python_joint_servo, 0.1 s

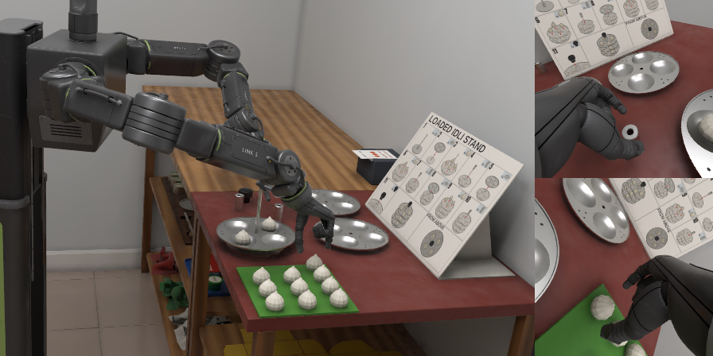R joints 99 51 -120 92 69 -34 22, 611 -261 60, 9 -18 -98, 87 50 -1, 37, tips 13 5 104, 12 73 105, 5 36 62, -9 34 55, -18 32 50. L joints 91 31 -112 109 35 -52 122, 538 0 62, 6 -47 -88, -99 -14 0, 27, tips 13 -12 104, 13 -66 105, 5 -37 63, -8 -34 56, -18 -33 50. Torso joints 716. Base. Camera 463 -1672 703, 2 94 -33, 100 1 9
right.servo_j([1.736, 0.890, -2.090, 1.606, 1.213, -0.601, 0.380])
right.gripper.move(0.037)
right.move_thumb(0.013, 0.005, 0.104)
right.move_index(0.012, 0.073, 0.105)
right.move_middle(0.005, 0.036, 0.062)
right.move_ring(-0.009, 0.034, 0.055)
right.move_little(-0.018, 0.032, 0.050)
left.servo_j([1.580, 0.533, -1.949, 1.905, 0.605, -0.903, 2.136])
left.gripper.move(0.027)
left.move_thumb(0.013, -0.012, 0.104)
left.move_index(0.013, -0.066, 0.105)
left.move_middle(0.005, -0.037, 0.063)
left.move_ring(-0.008, -0.034, 0.056)
left.move_little(-0.018, -0.033, 0.050)
torso.move(0.716)
base.move(0.000, 0.000, 0.000)

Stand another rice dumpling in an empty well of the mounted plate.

right.servo_j([1.733, 0.887, -2.092, 1.595, 1.208, -0.591, 0.369])
right.gripper.move(0.038)
right.move_middle(0.005, 0.037, 0.062)
right.move_little(-0.018, 0.033, 0.050)
left.servo_j([1.580, 0.533, -1.949, 1.906, 0.604, -0.904, 2.136])
left.move_thumb(0.012, -0.012, 0.104)
